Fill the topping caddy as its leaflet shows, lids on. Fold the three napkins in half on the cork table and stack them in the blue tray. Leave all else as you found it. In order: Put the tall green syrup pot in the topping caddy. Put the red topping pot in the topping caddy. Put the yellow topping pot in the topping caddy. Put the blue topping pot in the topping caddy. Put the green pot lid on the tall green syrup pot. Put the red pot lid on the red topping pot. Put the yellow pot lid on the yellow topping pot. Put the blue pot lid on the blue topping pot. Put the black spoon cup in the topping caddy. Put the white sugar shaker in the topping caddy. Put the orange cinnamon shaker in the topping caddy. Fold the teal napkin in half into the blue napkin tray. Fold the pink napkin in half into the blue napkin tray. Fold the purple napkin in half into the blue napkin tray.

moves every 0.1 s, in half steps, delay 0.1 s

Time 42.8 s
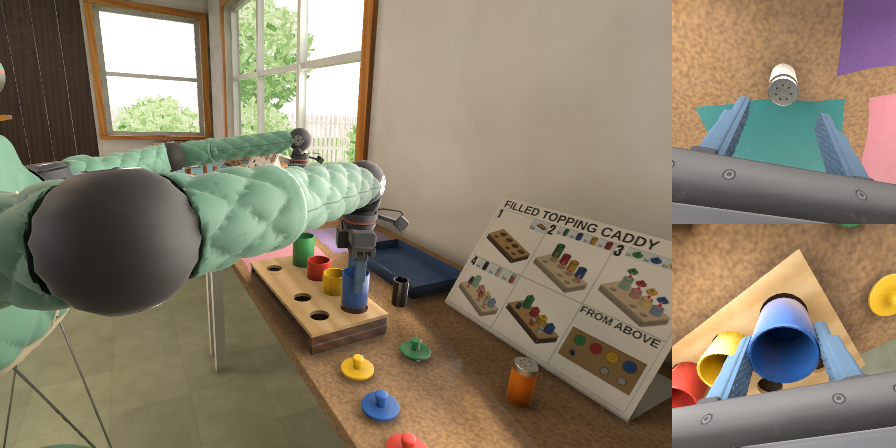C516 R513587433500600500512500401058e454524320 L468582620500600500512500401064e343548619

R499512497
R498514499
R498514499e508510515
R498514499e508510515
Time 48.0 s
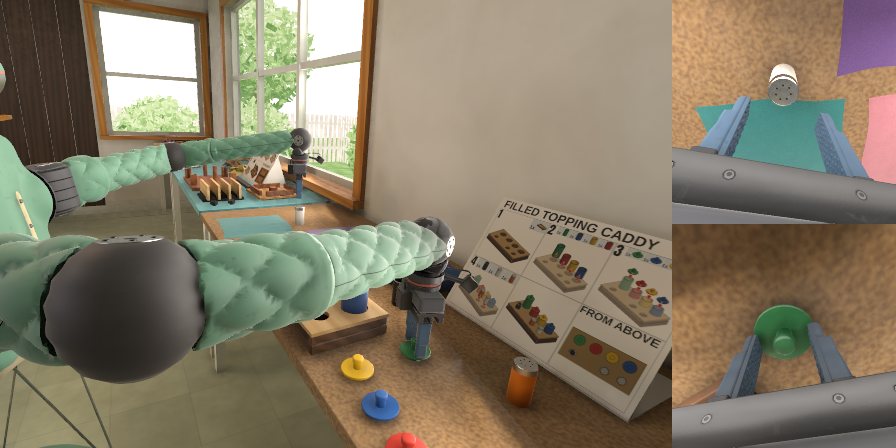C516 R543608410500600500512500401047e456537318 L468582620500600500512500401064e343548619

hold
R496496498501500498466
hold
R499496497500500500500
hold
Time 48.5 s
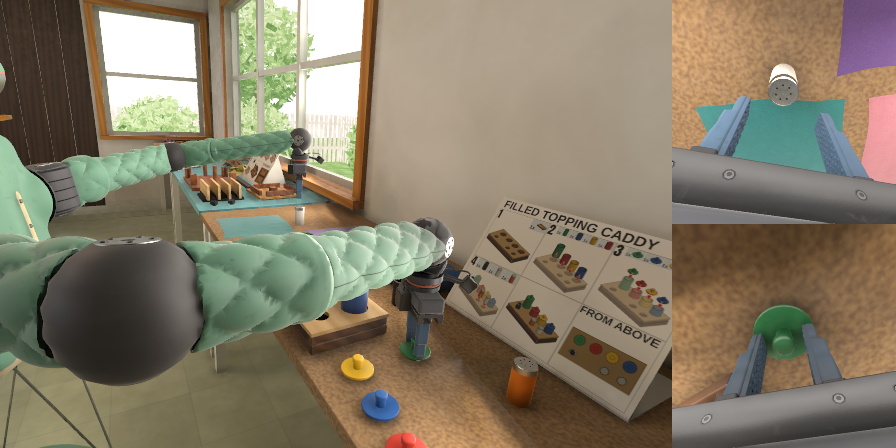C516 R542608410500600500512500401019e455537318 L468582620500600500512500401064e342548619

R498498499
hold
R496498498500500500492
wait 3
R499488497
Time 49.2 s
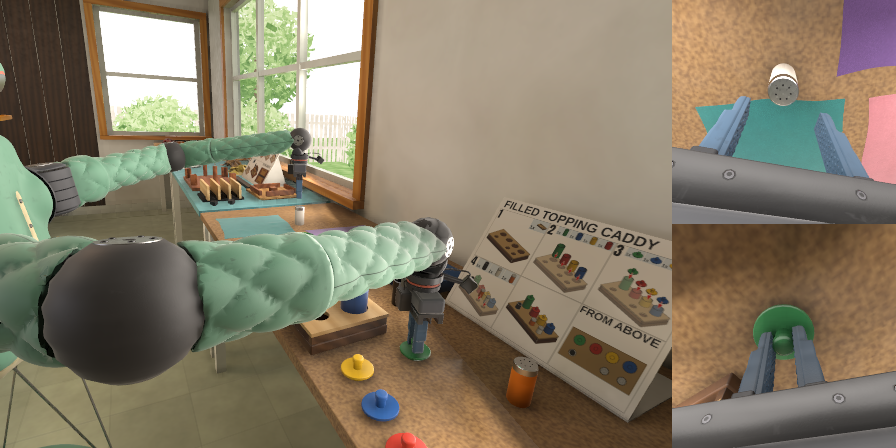C516 R542608410500600500512500401019e455537318 L468582620500600500512500401064e343548619

R499476497
R498460499
R498446499
R498436499
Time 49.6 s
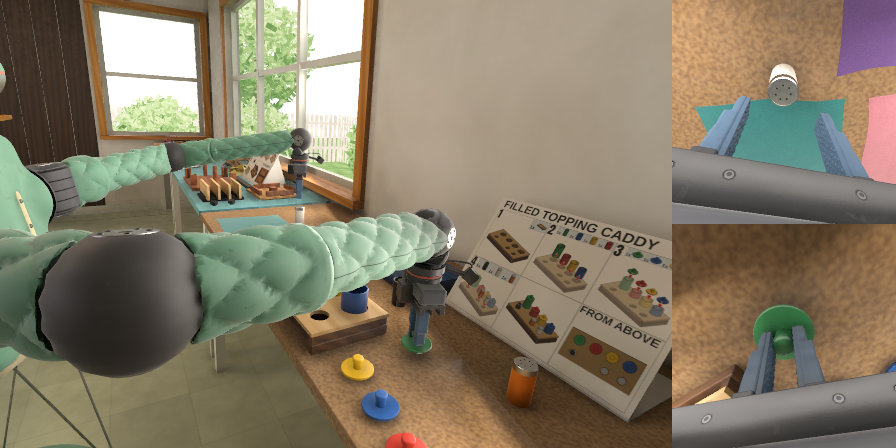C516 R543600410500600500512500401019e455534318 L468582620500600500512500401064e342548619

R496432498e501474516
R499430497
R498428499
R493430505
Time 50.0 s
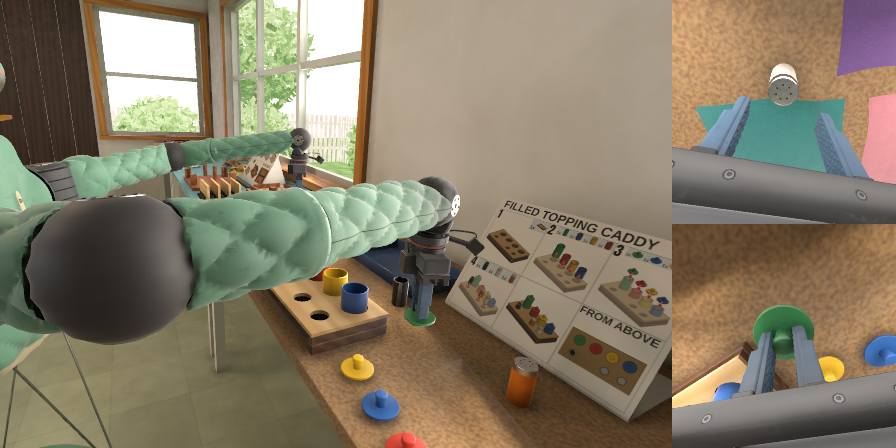C516 R542585410500600500512500401019e454527319 L468582620500600500512500401064e342548619

R486434515
R473446535
R460462551
R454478564e509486539
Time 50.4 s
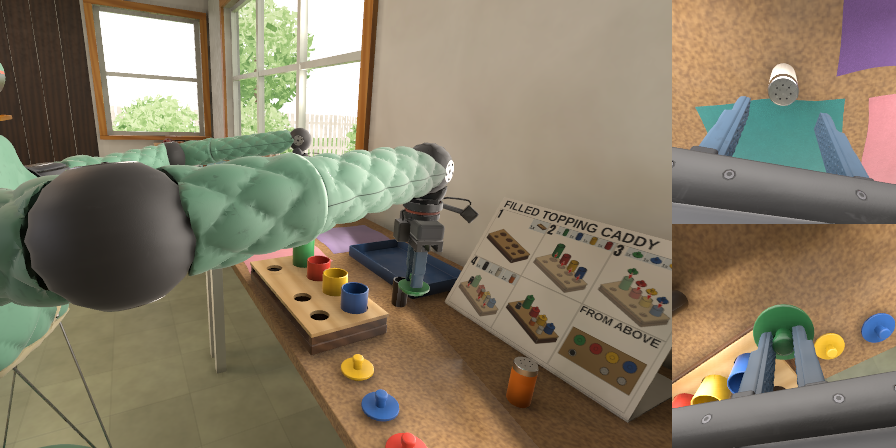C516 R536574420500600500512500401019e453521321 L468582620500600500512500401064e342548619

R448484570e513488545
R448486570e513494545
R447488572e514496548
R448488570e514496548
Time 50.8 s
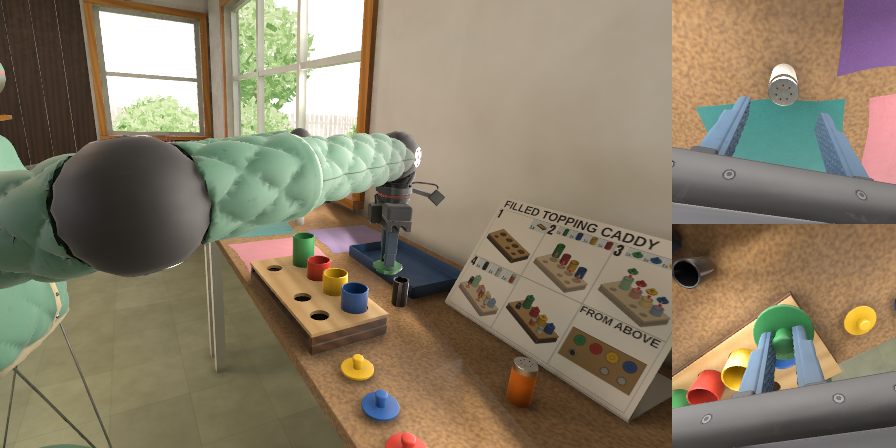C516 R526572434500600499512499401019e454517328 L468582620500600500512500401064e343548619

R445488571e515498550
R446488569e514498552
R446488574e512496556
R447488572e511494557
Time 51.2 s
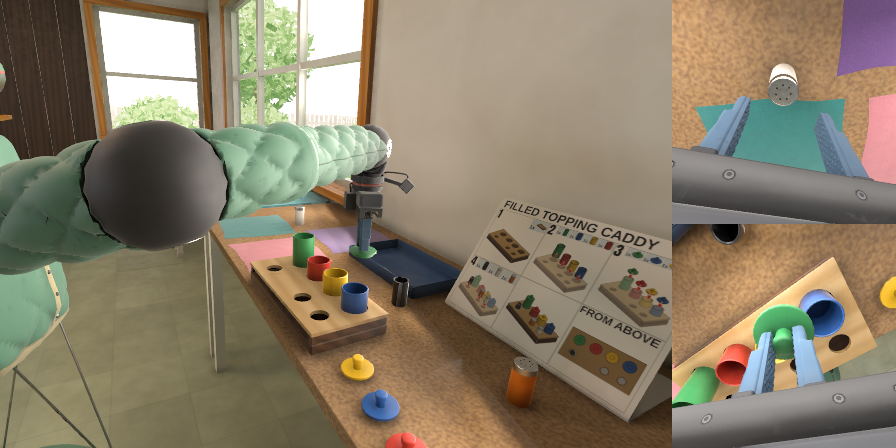C516 R514570450500600500512500401019e456514337 L468582620500600500512500401064e343548619

R448488570e512496560
R446488569e512498560
R444492570e509498561
R443496567e509500561
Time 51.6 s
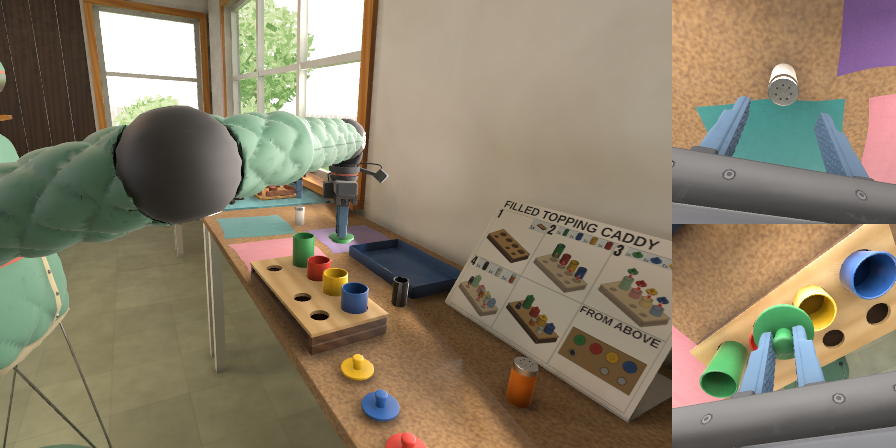C516 R502568466500600499512499401019e457511347 L468582620500600500512500401064e343548619

R440498568e508502563
R441498566e506500562
R443502563
R451502551
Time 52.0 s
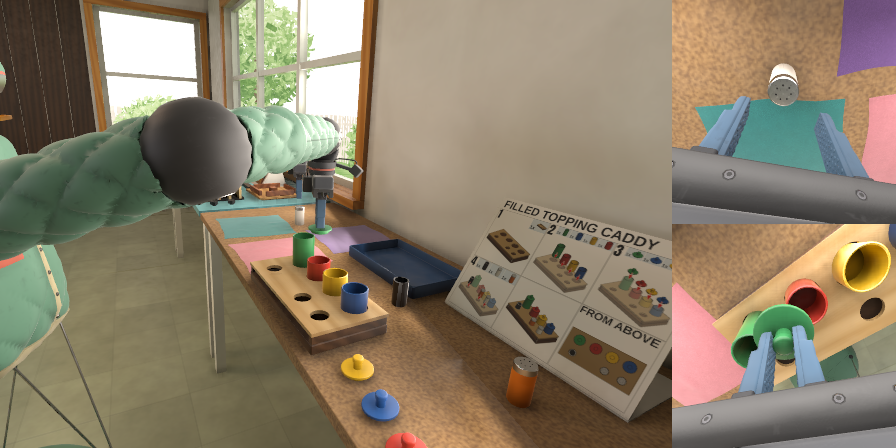C516 R490569481500600499512499401019e457510358 L468582620500600500512500401064e343548619

R458504542
R469508529
R478514520
R489518508
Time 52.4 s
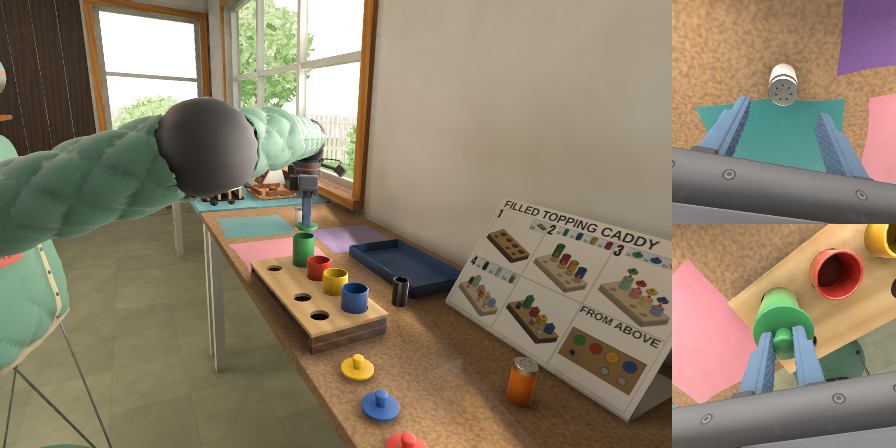C516 R482572489500600500512500401019e458510364 L468582620500600500512500401064e343548619

R495516502
R496508498
hold
hold
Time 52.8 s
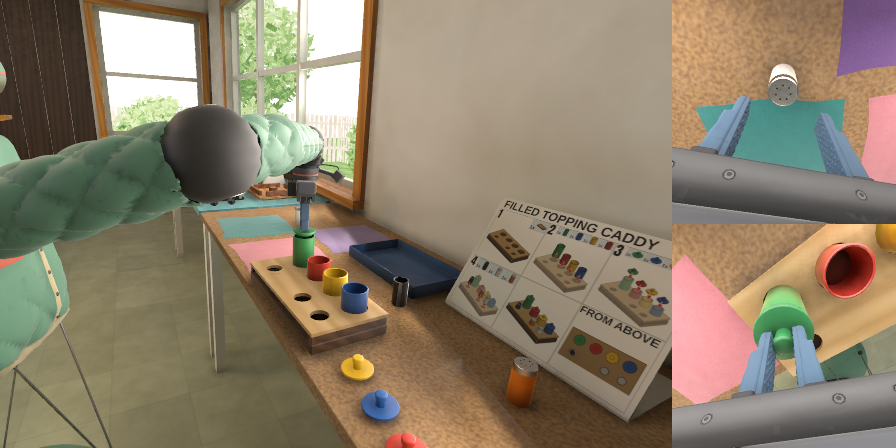C516 R482574489500600500512500401019e458512364 L468582620500600500512500401064e343548619

hold
R499500497
R499504497
R496508498
R496508498
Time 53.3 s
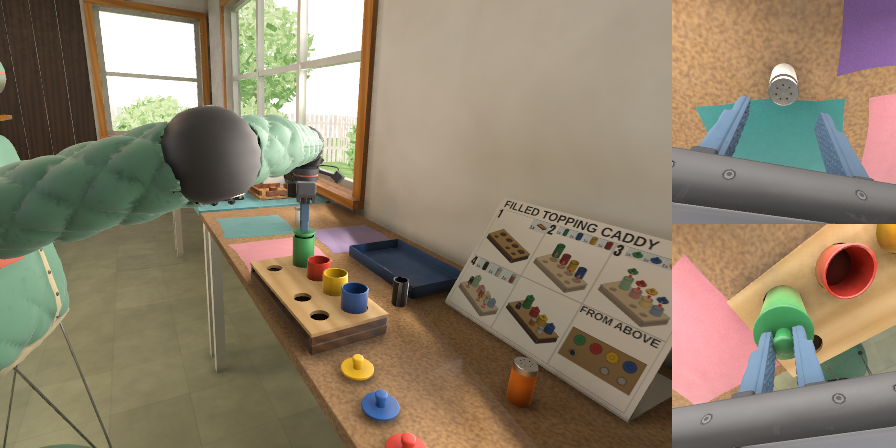C516 R482575489500600500512500401019e459512365 L468582620500600500512500401064e343548619

R498506499
R499506497
hold
hold
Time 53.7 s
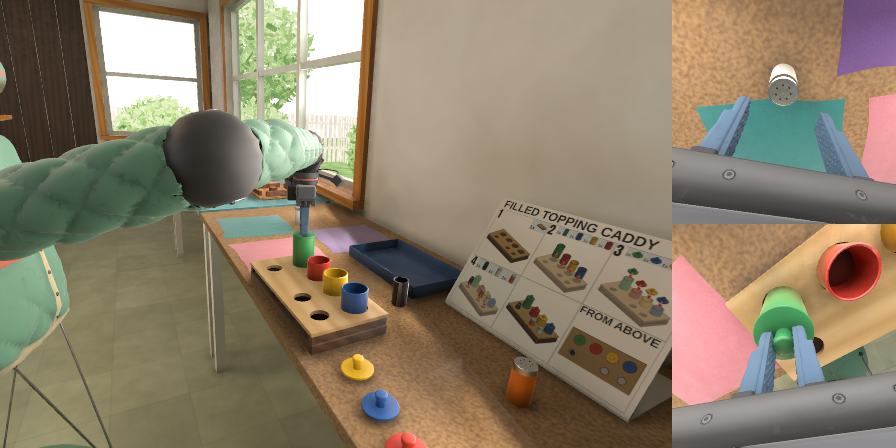C516 R482577489500600500512500401019e459513364 L468582620500600500512500401064e343548619

hold
R498498499
R498500499
R499502497
R499504497
R499508497
hold
R498510499
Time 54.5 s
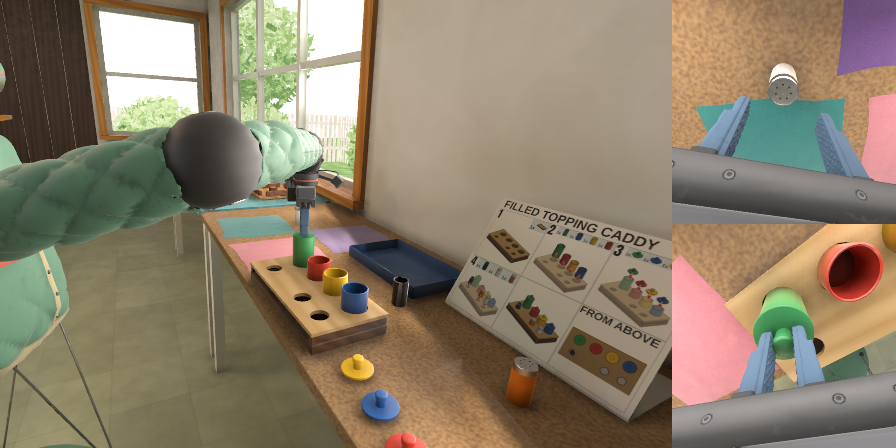C516 R482577489500600500512500401019e459514364 L468582620500600500512500401064e343548619

Re503510515
hold
hold
R499506497
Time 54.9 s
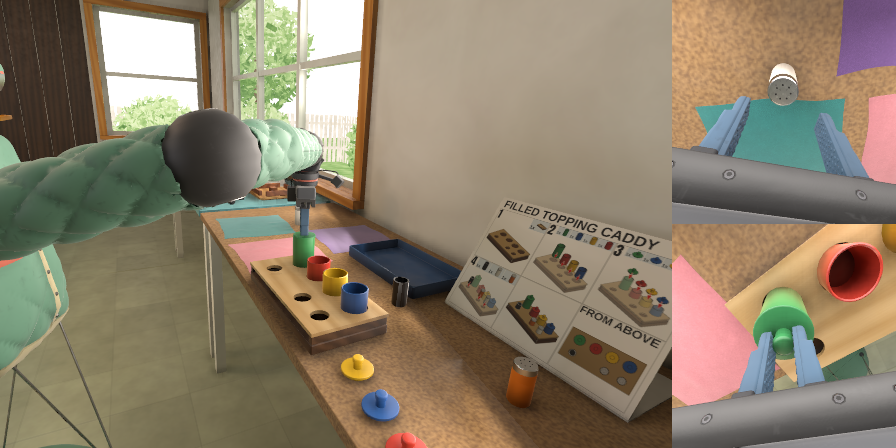C516 R482577489500600500512500401019e459513365 L468582620500600500512500401064e343548619

R497502496
R496498498
R496494498
R498492499
R499488497
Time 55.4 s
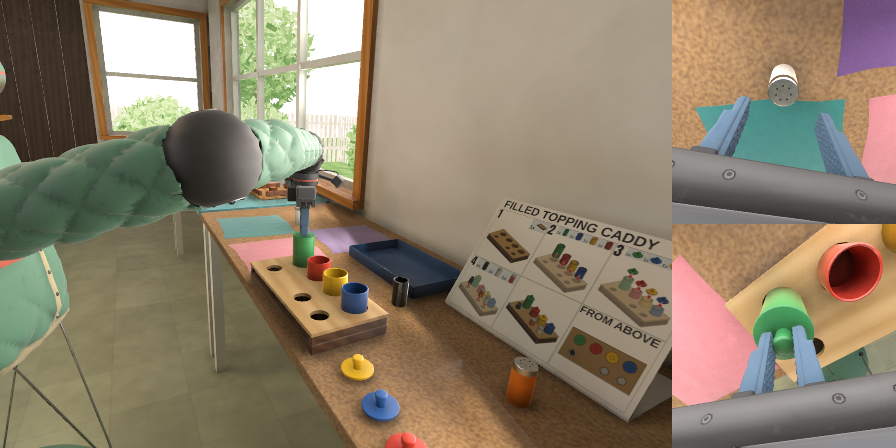C516 R482577489500600500512500401019e459513365 L468582620500600500512500401064e343548619

R497490496
hold
hold
hold
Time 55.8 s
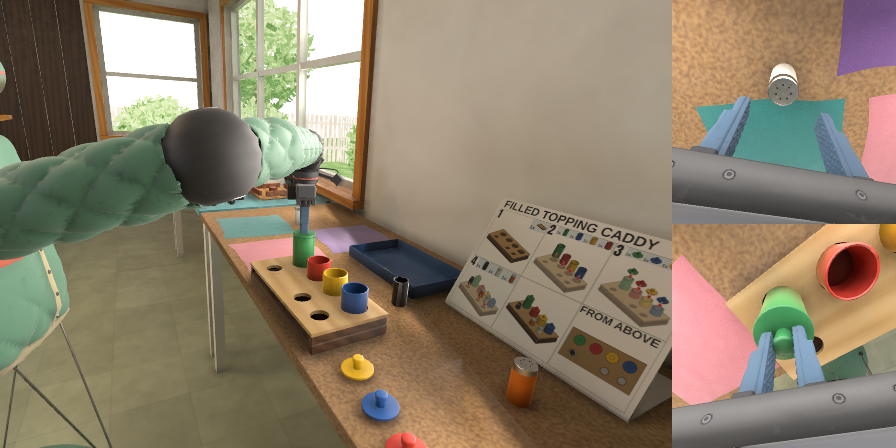C516 R482576489500600500512500401019e459512364 L468582620500600500512500401064e343548619

R498494499
R498490499
R496488498
R496490498
R499498497
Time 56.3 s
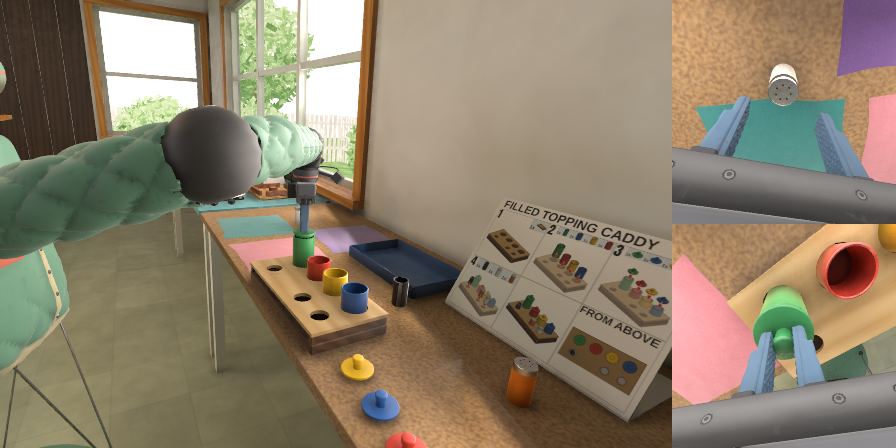C516 R482575489500600500512500401019e459512365 L468582620500600500512500401064e343548619

R499506497
R499510497
R498508499
R496506498
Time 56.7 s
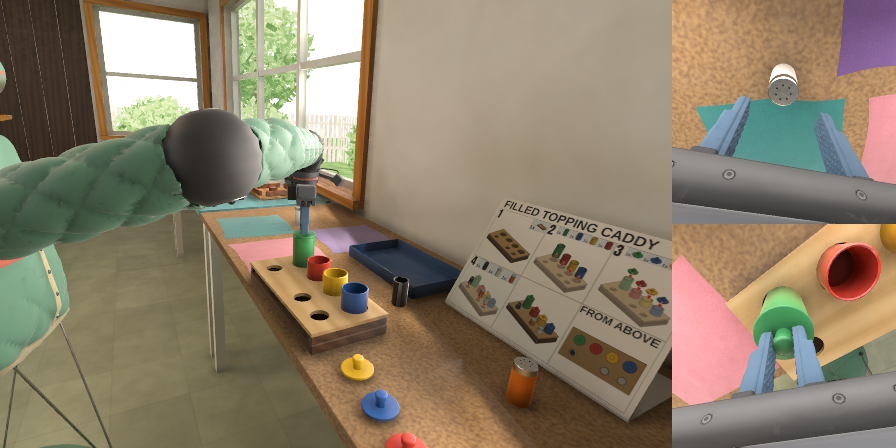C516 R482577490500600500512500401019e459513365 L468582620500600500512500401064e343548619

R496506498
R499506497
R499510497
R499514497
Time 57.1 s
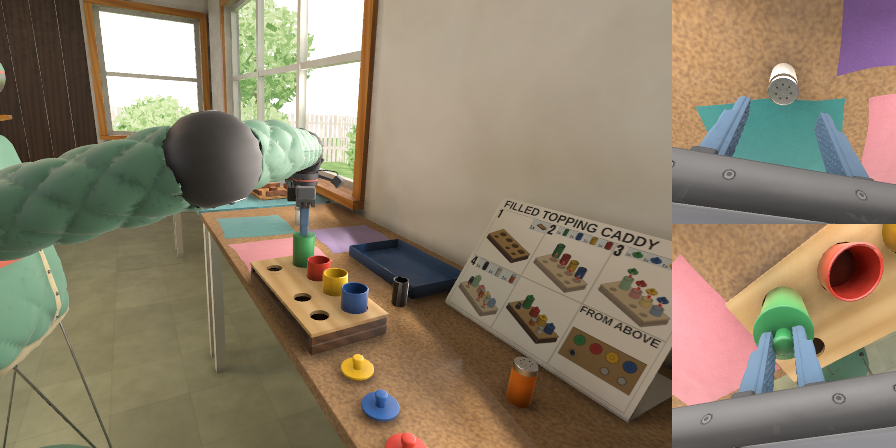C516 R482577489500600500512500401019e459513365 L468582620500600500512500401064e343548619

R499518497
R499520497
R497520496
hold
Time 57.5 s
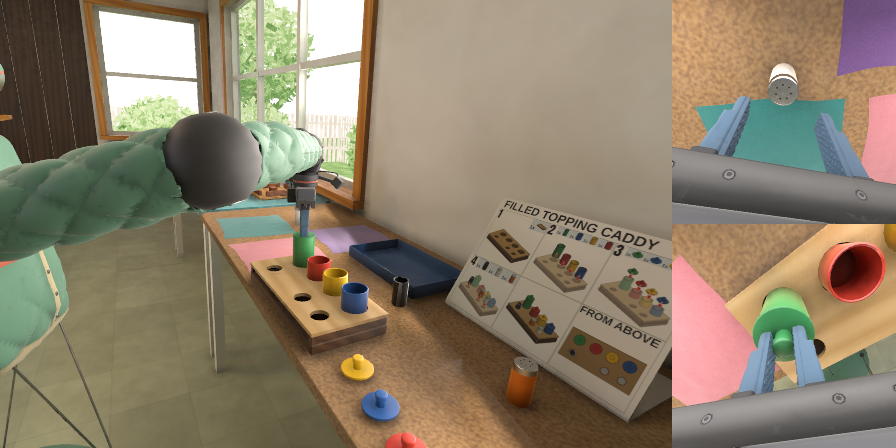C516 R482578489500600500512500401019e459514365 L468582620500600500512500401064e343548619

hold
R499520497
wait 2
R497514496
R497510496
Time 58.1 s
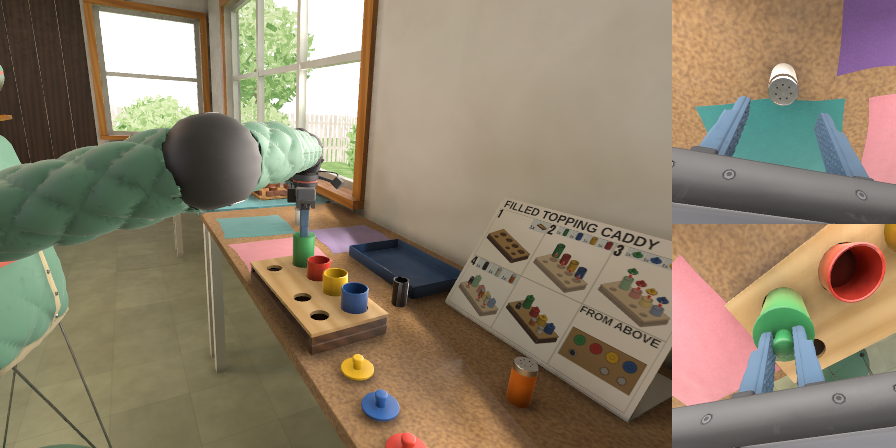C516 R482578489500600500512500401019e459514365 L468582620500600500512500401064e343548619

R497506496
R497502496e502504514
R497496496
R497492496
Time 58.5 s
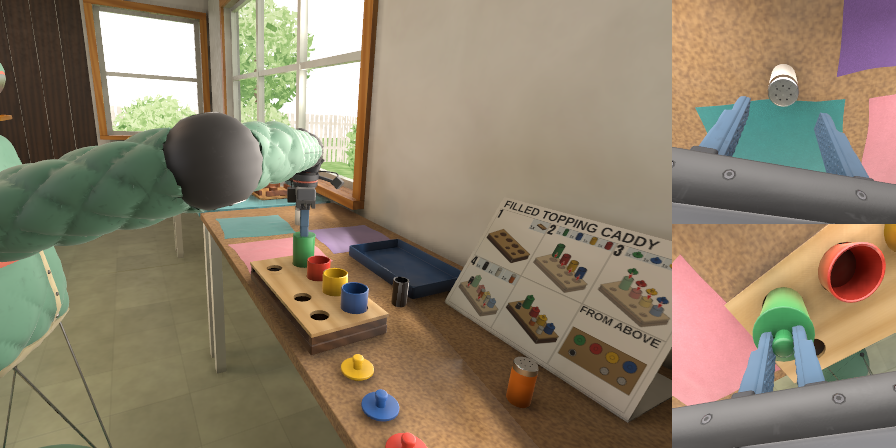C516 R482578489500600500512500401019e459513365 L468582620500600500512500401064e343548619

R496488498
R498486499
hold
hold
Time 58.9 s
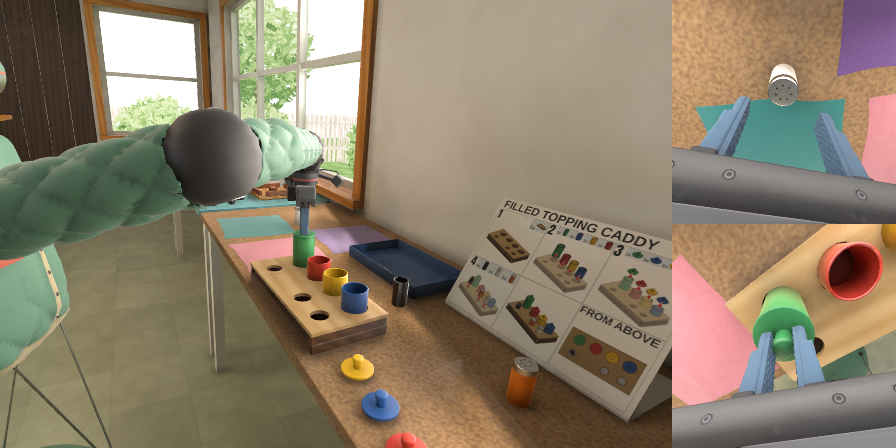C516 R482577489500600500512500401019e459512365 L468582620500600500512500401064e343548619

hold
R497500496
R497504496
R498506499
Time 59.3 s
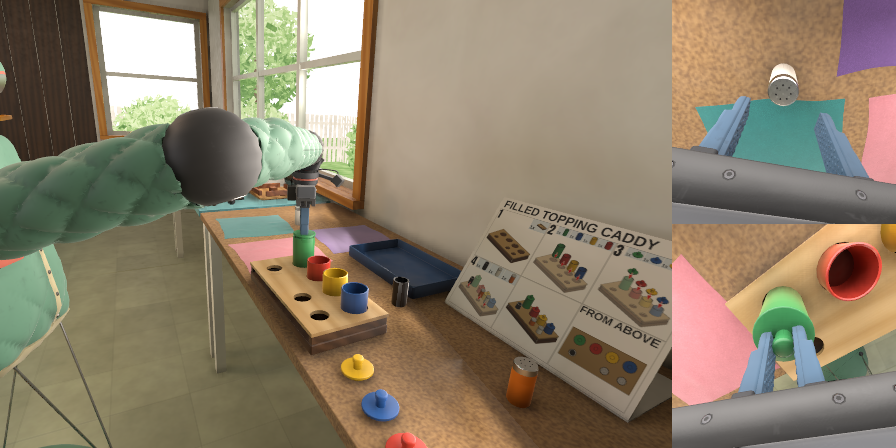C516 R482577489500600500512500401019e459513365 L468582620500600500512500401064e343548619

R498506499
hold
R497500496
hold
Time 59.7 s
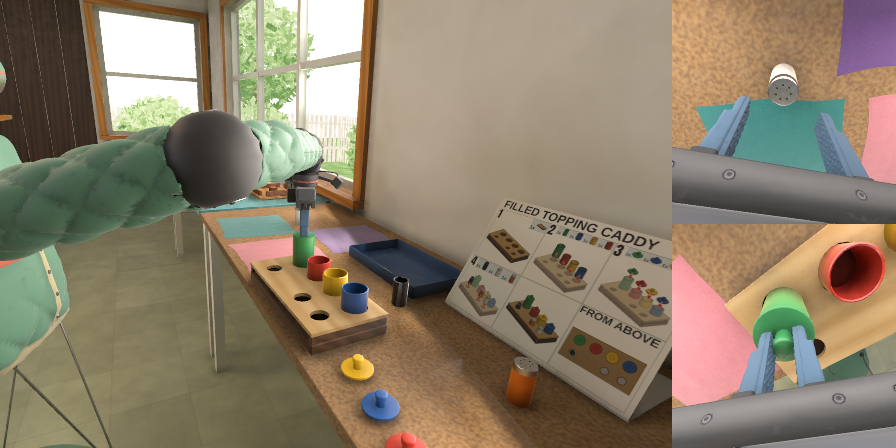C516 R482578489500600500512500401019e459513365 L468582620500600500512500401064e343548619

hold
R499500497500500500527
hold
hold
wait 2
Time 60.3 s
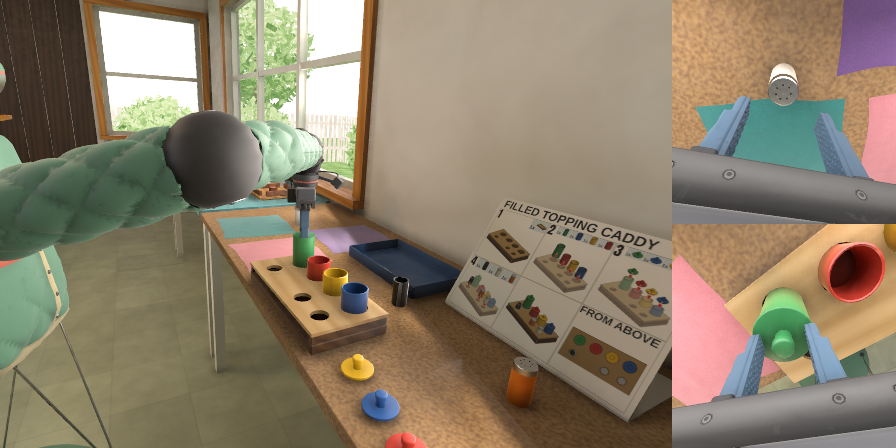C516 R482578489500600500512500401045e459513365 L468582620500600500512500401064e343548619

hold
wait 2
R496490498
R496478498
R499460497
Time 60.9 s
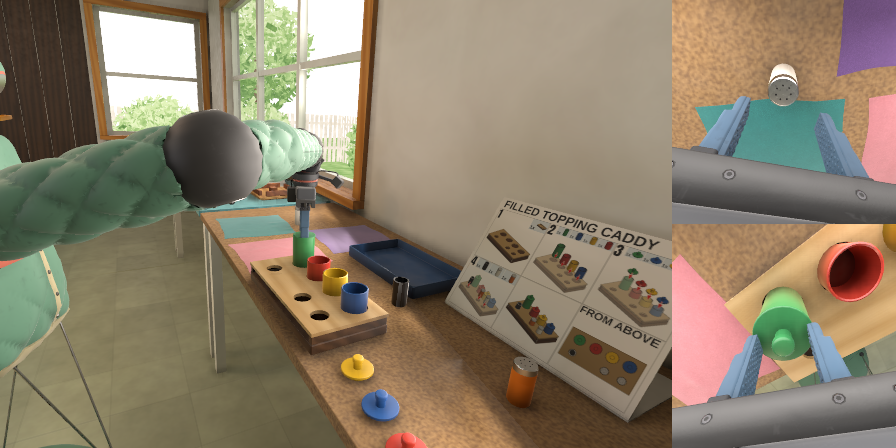C516 R482577489500600500512500401046e459513365 L468582620500600500512500401064e343548619

R500450491
R508460468
R516478443e498498465
R522492422e498504447
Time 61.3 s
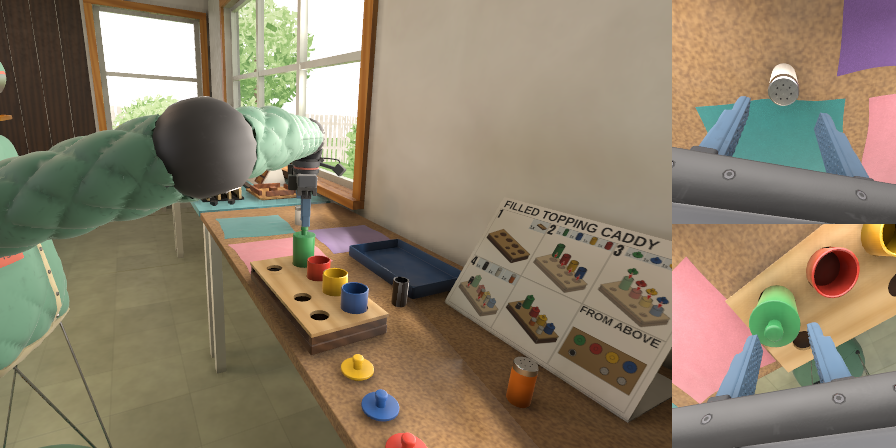C516 R485569481500600500512500401046e457509358 L468582620500600500512500401064e343548619

R525500412e498514438
R527504404e497518431
R527504404e495518432
R527502404e492518433
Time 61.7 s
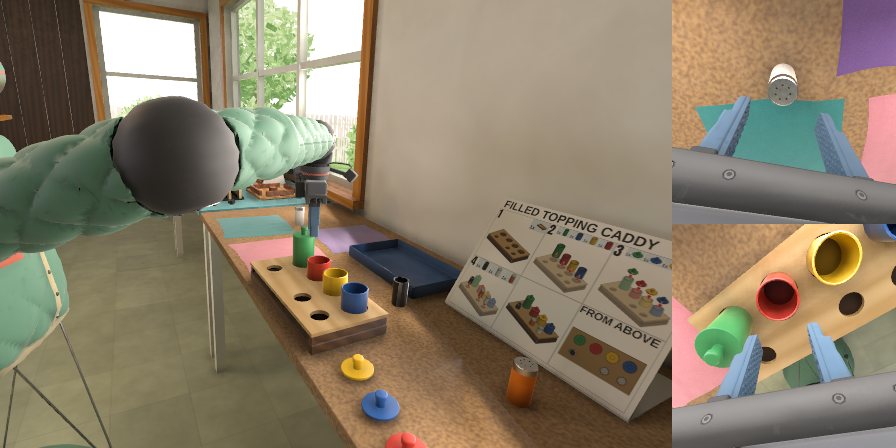C516 R490570463500600500512500401046e456511341 L468582620500600500512500401064e343548619

R528504402e489518434
R528504402
R529504400
R529504400
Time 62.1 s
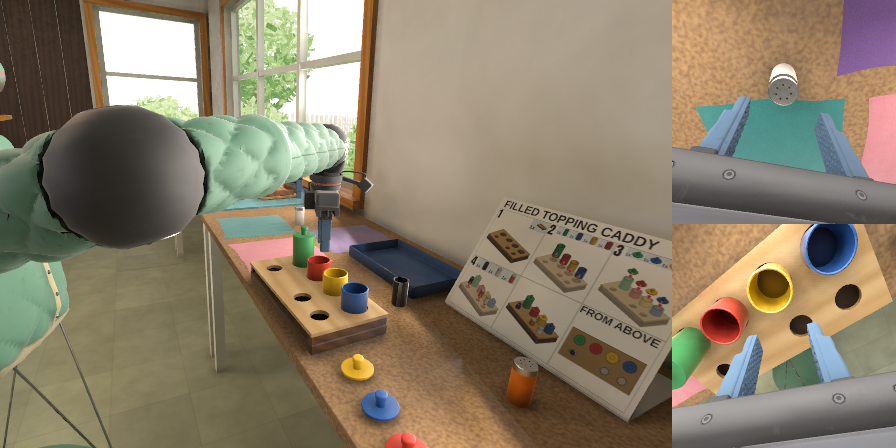C516 R498571439500600500512500401046e452514323 L468582620500600500512500401064e343548619

R528504402e484518444
R526504406e482516448
R527502404e482520448
R528504402e480522447
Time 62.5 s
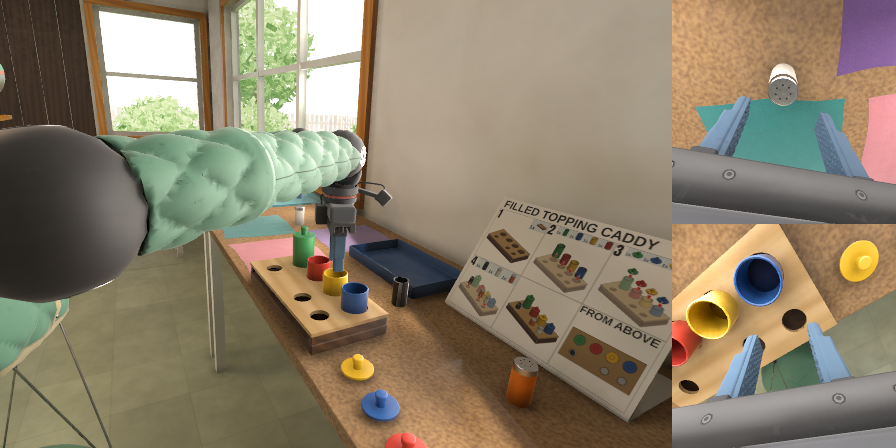C516 R504573421500600500512500401046e446517307 L468582620500600500512500401064e343548619

R530504403e480520451
R530504403e480520456
R527504404e479518458
R528504402e478518459 L498496499
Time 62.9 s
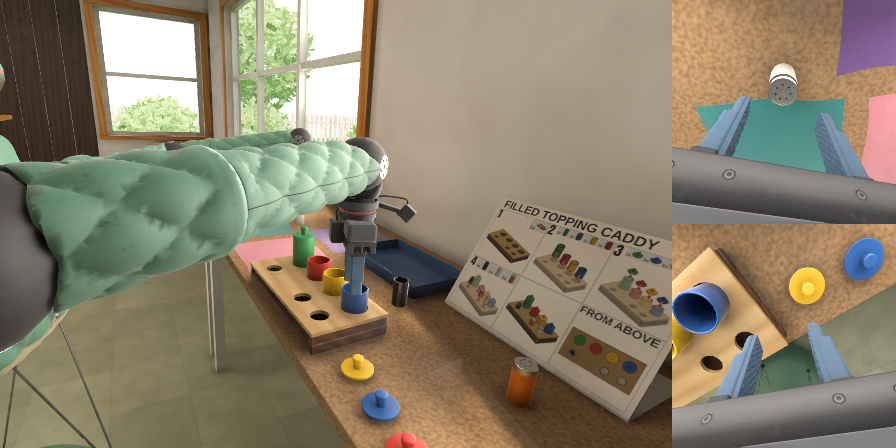C516 R512574397500600500512500401046e439520294 L468582620500600500512500401064e343548619

R528504402e479520462
R528504402e480520465
R527504404e481518468
R526508406e482518470
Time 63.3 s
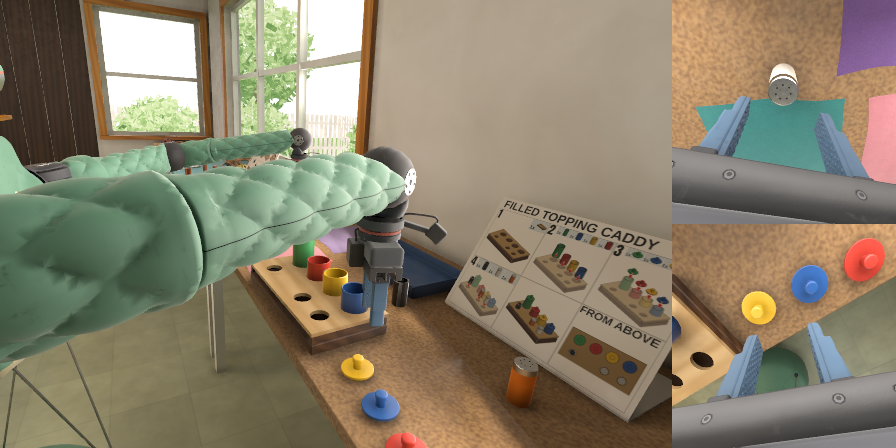C516 R518576378500600500512500401046e433524284 L468582620500600500512500401064e343548619

R527514408e487520477
R524520422
R518526439
R514532451
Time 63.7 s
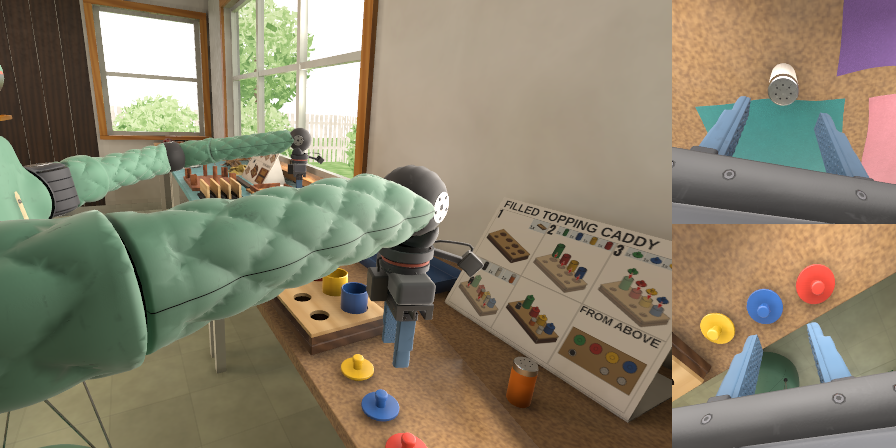C516 R523580362500600500512500401046e428528277 L468582620500600500512500401064e343548619

R512538459
R509542469
R508542475
R507544479e509518505
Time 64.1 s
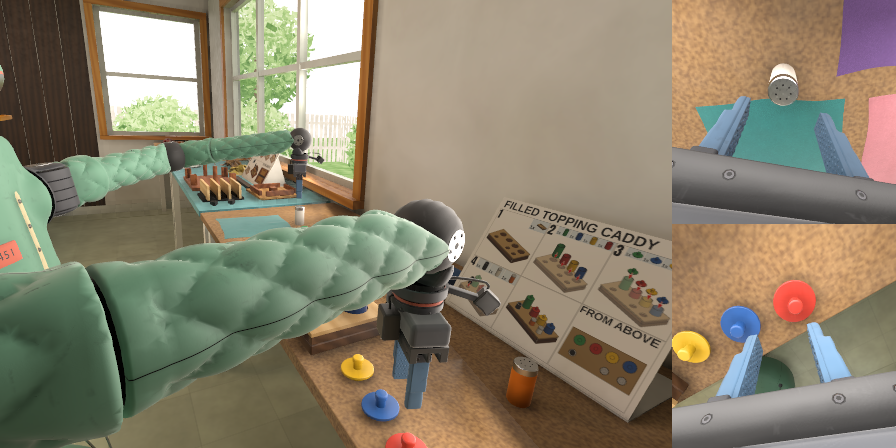C516 R526590354500600500512500401046e427533275 L468582620500600500512500401064e343548619

R504544484e507518504
R502532488e510514507
R500522491
R500508496
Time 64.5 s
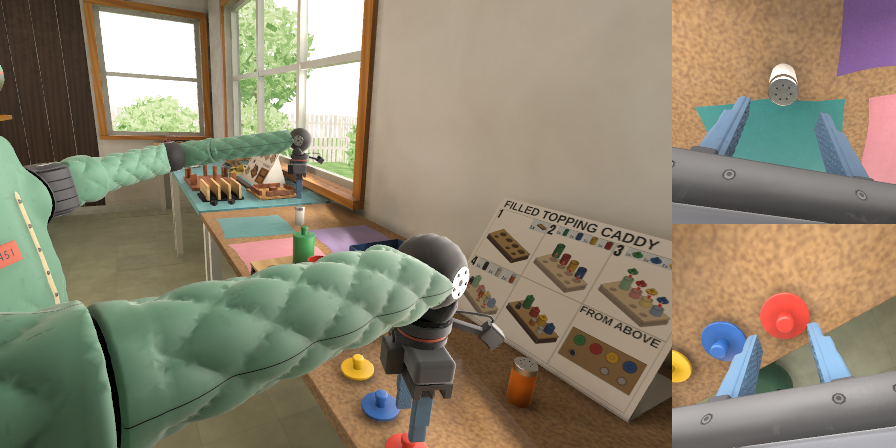C516 R527598352500600500512500401046e427535274 L468582620500600500512500401064e343548619

hold
R498498499
hold
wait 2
R499504497
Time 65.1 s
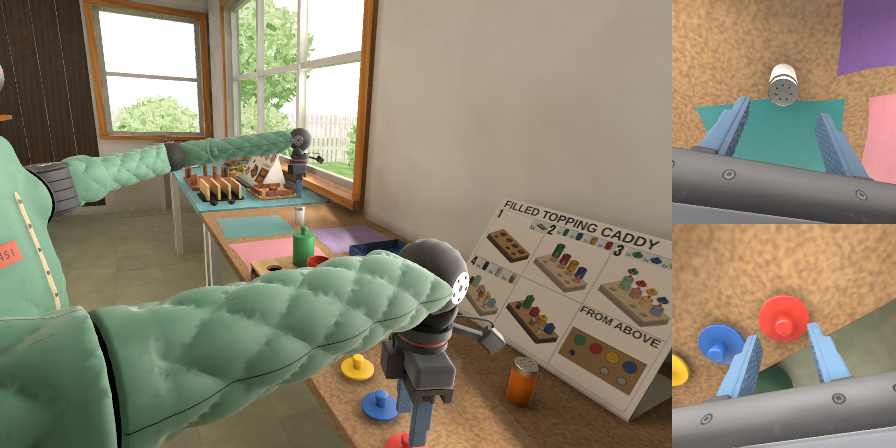C516 R527598352500600500512500401046e427535274 L468582620500600500512500401064e343548619

R499512497
R498520499
R498524499
R498524499
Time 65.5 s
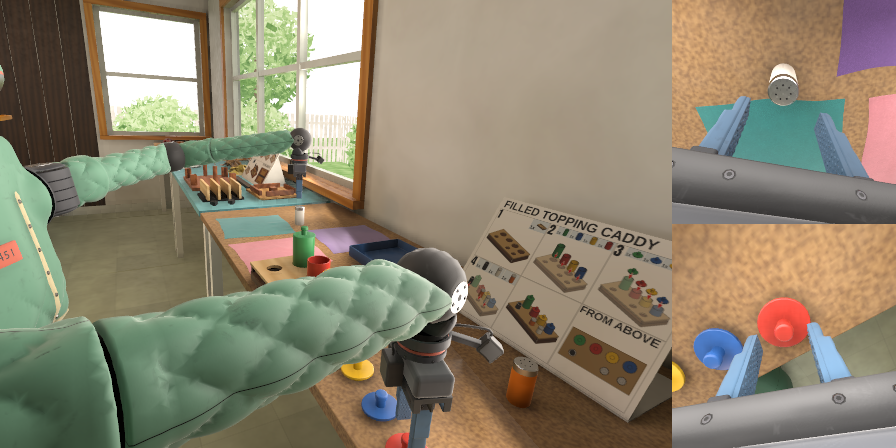C516 R527603352500600500512500401046e427537274 L468582620500600500512500401064e343548619

R499522497
R499518497
R498514499
R498506499
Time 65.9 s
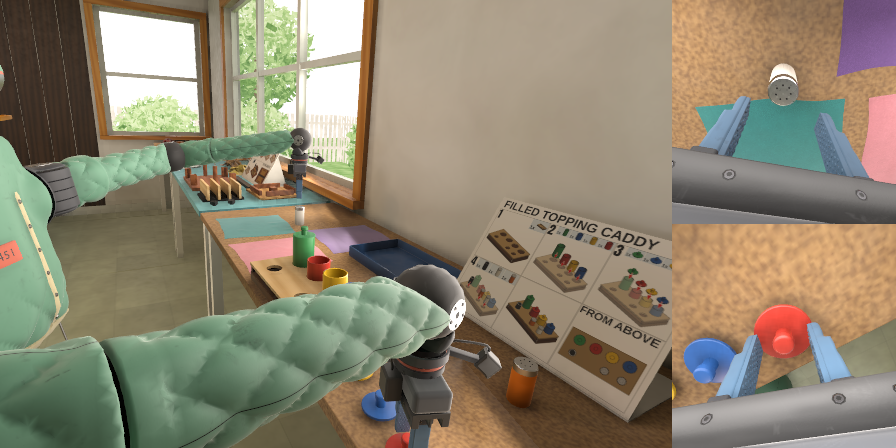C516 R528607352500600500512500401046e428539274 L468582620500600500512500401064e343548619

hold
R499496497500500500467
hold
R498498499
hold
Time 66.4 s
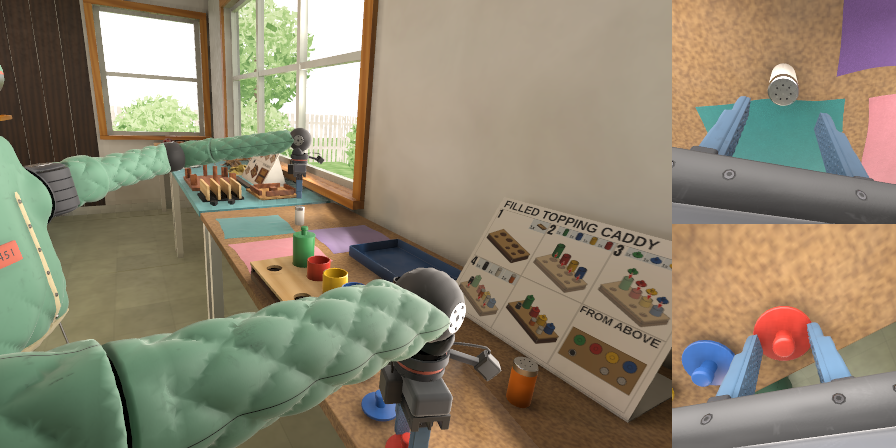C516 R528608352500600500512500401033e428539274 L468582620500600500512500401064e343548619

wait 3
R496498498500500500492
hold
hold
R499498497
hold
hold
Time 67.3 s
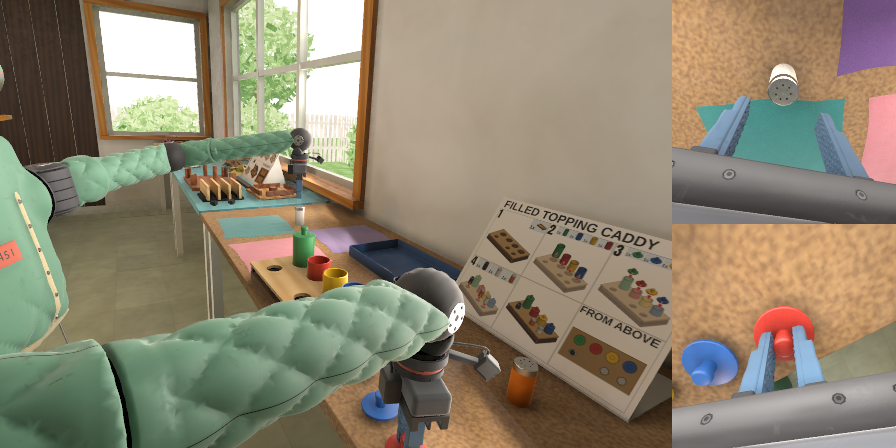C516 R527608352500600500512500401019e428539274 L468582620500600500512500401064e343548619

R498488499
R498474499
R498458499
R498448499e504480509
R496438503e507474513
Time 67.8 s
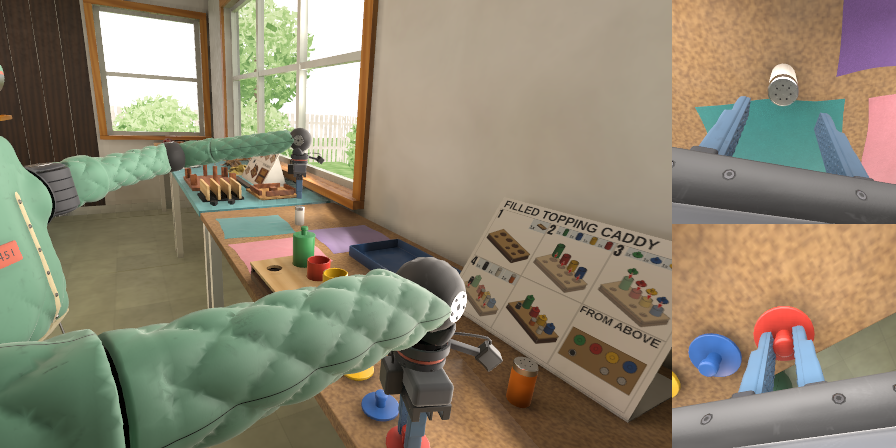C516 R527601352500600500512500401019e427536274 L468582620500600500512500401064e343548619

R494432512
R488438532
R484446553
R479462572
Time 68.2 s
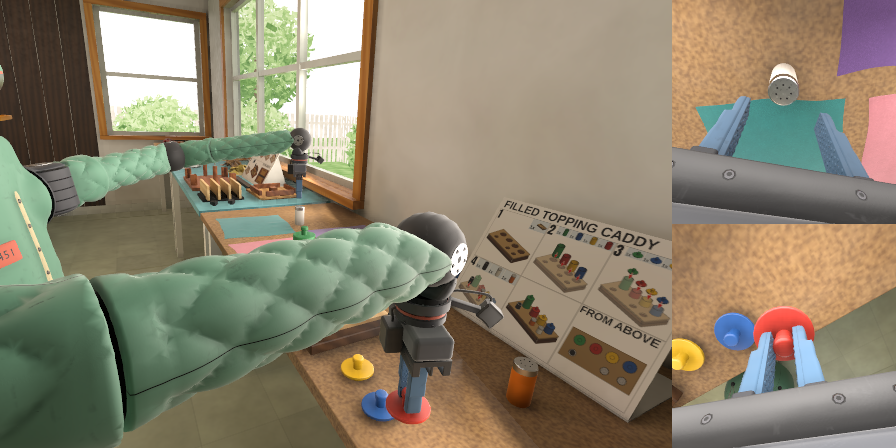C516 R526588357500600500512500401019e429531277 L468582620500600500512500401064e343548619

R474470586e533484542
R470474588e532480543
R470472588e537482551
R471476586e535486550
